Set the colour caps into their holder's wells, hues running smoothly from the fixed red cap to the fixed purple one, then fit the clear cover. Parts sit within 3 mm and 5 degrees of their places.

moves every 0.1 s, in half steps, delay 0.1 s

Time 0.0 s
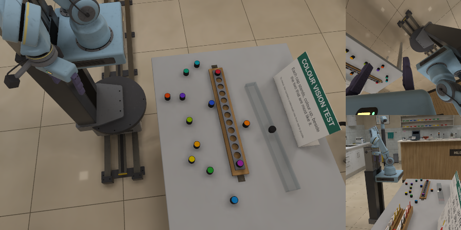C565 R418643343495600493410499544072e381569415

hold
B500496500
B500484500
B500469500
B500456500
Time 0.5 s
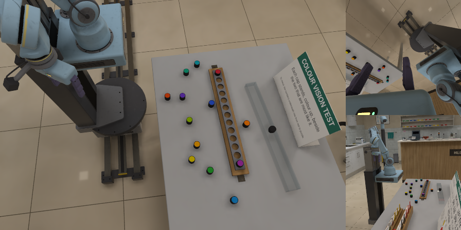C565 R419642339495600492410499544072e381569412

B499448500
B499446500
B500449500
B500457500
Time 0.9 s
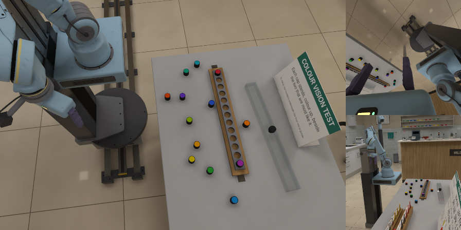C565 R421643316495600493410499544072e384569391

B500469500
B500484500
hold
hold
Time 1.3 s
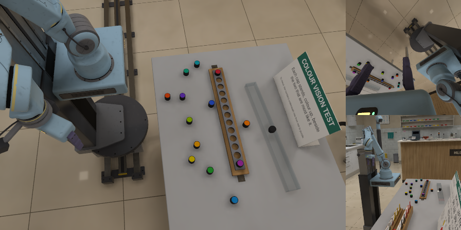C565 R423643305495600493410499544072e385569376

hold
hold
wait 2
R502500499
R505498502498500501500
